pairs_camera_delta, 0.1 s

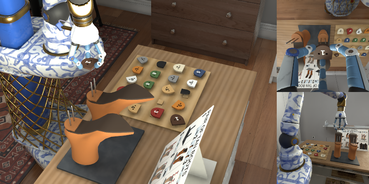R -165 -100 1270, 2 75 66, 81 -40 43, 44, tips 0 -30 146, 26 15 146, -27 15 146. Base. Camera 1100, -2 -75 -66

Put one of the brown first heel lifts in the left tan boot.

position x=+1 y=+5 z=+4 rotation rx=+0.0 ry=-0.2 rz=-0.2 grip=-15 thumb thumb_x=+0 thumb_y=+14 thumb_z=-5 index index_x=-19 index_y=-10 index_z=-8 middle middle_x=+20 middle_y=-11 middle_z=-8 | base forward=+0 left=+0 turn_left=+0.0
